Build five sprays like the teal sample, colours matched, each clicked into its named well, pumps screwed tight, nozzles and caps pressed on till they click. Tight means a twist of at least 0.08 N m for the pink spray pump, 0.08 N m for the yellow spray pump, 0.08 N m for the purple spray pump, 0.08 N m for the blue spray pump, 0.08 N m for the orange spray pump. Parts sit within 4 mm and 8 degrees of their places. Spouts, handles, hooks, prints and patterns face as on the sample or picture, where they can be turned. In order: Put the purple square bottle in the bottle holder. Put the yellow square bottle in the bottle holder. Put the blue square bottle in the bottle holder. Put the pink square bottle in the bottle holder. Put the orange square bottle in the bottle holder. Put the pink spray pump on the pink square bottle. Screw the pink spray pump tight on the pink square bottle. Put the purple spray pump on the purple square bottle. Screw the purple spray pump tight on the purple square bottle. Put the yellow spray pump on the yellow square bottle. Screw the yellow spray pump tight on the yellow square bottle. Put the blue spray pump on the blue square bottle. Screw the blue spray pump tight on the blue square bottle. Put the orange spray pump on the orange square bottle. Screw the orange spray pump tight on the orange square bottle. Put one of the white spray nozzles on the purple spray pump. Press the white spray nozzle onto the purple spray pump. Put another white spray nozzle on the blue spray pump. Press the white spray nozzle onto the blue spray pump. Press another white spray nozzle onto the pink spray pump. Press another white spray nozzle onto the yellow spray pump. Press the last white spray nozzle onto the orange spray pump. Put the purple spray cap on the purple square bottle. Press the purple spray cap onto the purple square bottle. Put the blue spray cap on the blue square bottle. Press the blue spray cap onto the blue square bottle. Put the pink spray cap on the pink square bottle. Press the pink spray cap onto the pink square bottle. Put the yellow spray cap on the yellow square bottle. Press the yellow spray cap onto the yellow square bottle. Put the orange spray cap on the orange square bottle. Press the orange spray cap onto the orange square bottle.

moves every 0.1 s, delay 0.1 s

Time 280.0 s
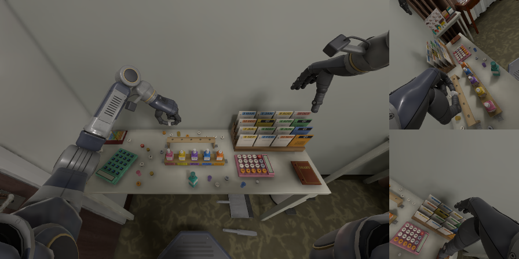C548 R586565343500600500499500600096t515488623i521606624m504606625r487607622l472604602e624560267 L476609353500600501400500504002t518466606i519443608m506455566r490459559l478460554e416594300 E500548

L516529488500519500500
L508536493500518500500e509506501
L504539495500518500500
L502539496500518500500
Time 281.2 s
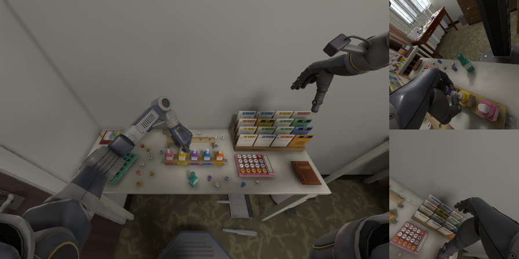C548 R586565343500600500499500600096t515488623i521606624m504606625r487607622l472604602e624560267 L485645347501600500423501564002t518466606i519443608m506455566r490459559l478460554e429600302 E500548

hold
hold
L500501498499500499500
L500502498499500497500
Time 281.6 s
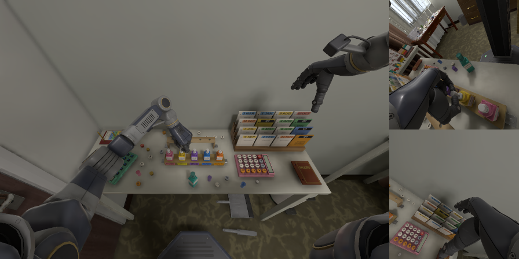C548 R586565343500600500499500600096t515488623i521606624m504606625r487607622l472604602e624560267 L485645347501600500423501564002t517466606i519443608m506455565r490458558l478459553e429600302 E500548

L499502499499500497500
L499502499
hold
hold
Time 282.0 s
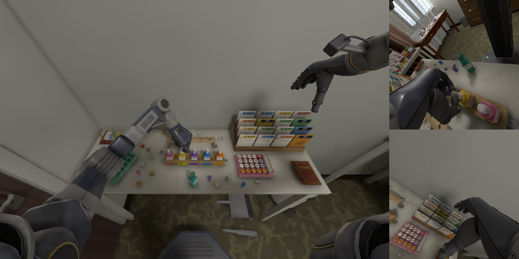C548 R586565343500600500499500600096t515488623i521606624m504606625r487607622l472604602e624560267 L485646347504600498423504564002t517466606i519443608m506455565r490458558l478459553e429601302 E500548

hold
Lt500499500i500502499
L499500499t501500500i500501500
Lt500502500i500498500
Lt500503500i500497500
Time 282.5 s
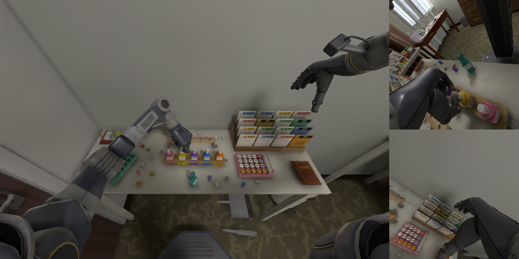C548 R586565343500600500499500600096t515488623i521606624m504606625r487607622l472604602e624560267 L485647347504600498423504564003t518467607i518442608m506455565r490458558l478459553e429601302 E500548

Lt500504500i500496500
Lt499507501i499491500m500500502r500500502l500500501
Lt500504500m500501505r500501505
Lm500500506r500500504l501503503
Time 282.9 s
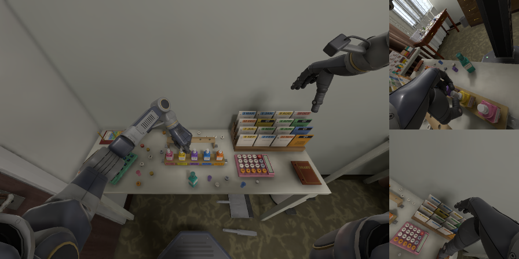C548 R586565343500600500499500600096t515488623i521606624m504606625r487607622l472604602e624560267 L485647347504600498423504564010t517471607i518438608m506455565r490458558l478459553e429601302 E500548

Lm500500506r500500503l501502504
Lm500500504r500500502l500501503
L499495499m500501503l500500502
L499487499r500500502l500500502
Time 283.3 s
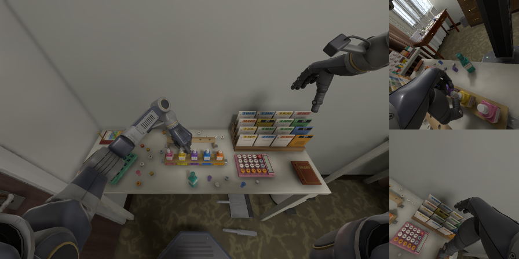C548 R586565343500600500499500600096t515488623i521606624m504606625r487607622l472604602e624560267 L485646347504600498423504564015t518474606i518432608m506456573r490459563l478461557e429601302 E500548

L499486499m500500501
Lr500500502l500500502
Lr500501501
L499499499
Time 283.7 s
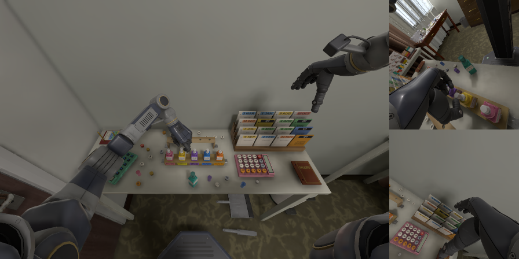C548 R586565343500600500499500600096t515488623i521606624m504606625r487607622l472604602e624560267 L485643347504600499423504564014t518474606i518432608m506457574r490459565l478461559e429600302 E500548

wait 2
L499500499501500502500l501500500e499496502
L499501499502496504500e497497500
L499501499501478503500
L498501499500458501500
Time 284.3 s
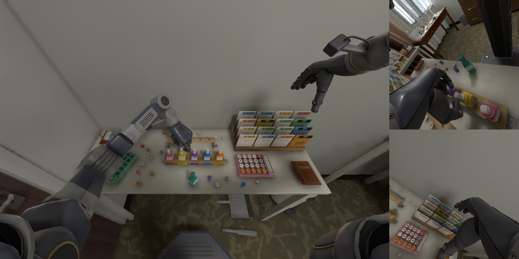C548 R586565343500600500499500600096t515488623i521606624m504606625r487607622l472604602e624560267 L485643347501600500422501562014t518474606i518432608m506456574r490460566l479461559e428600302 E500548

L497500499500449500500
L497499500501447500500e483530462
L498499500500447500500
L499499499500448499500
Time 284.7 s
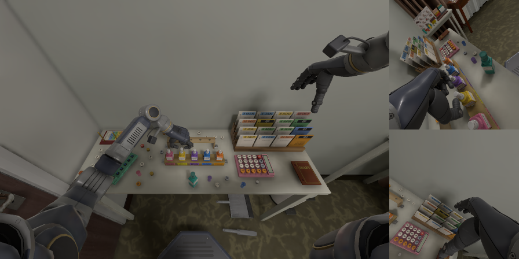C548 R586565343500600500499500600096t515488623i521606624m504606625r487607622l472604602e625561267 L485644348499600500400499506014t518474606i518432608m506456574r490460566l479461559e420612287 E500548

L499499498500448500500
L499499498500447500500
L499499498500447500500
L498500498500451500500
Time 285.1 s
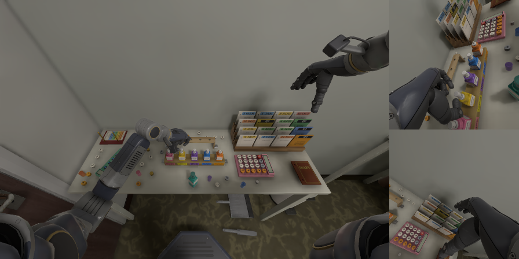C548 R586565343500600500499500600096t515488623i521606624m504606625r487607622l472604602e624560267 L484643348500600499433499426014t518474606i518432608m506456574r490460566l479461559e423623273 E500548

L498500499500469501500
L499500499500489501500
hold
hold
